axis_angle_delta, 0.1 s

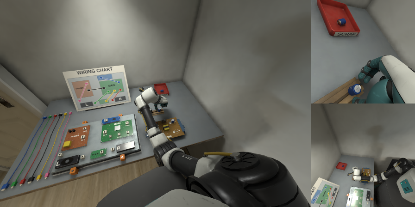R 531 -286 58, 0 1 -100, 36 -93 -1, 37, tips 15 20 124, 24 73 125, 6 72 125, -10 40 66, -21 39 59. Base. Head -25 45. Camera 74 -37 636, 63 -30 -72, -42 -91 1

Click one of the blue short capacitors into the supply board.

position: -0.1 0.0 -1.0; rotation: 0.30 -0.94 -0.18 0.1; gripper: 3.0; thumb: 0.0 0.4 0.0; index: 0.0 -0.4 0.0; middle: 0.0 -0.5 0.0; ring: 0.0 0.0 -0.1; little: 0.0 0.0 0.0
base: 0.0 0.0 0.0
head: -0.1 0.0
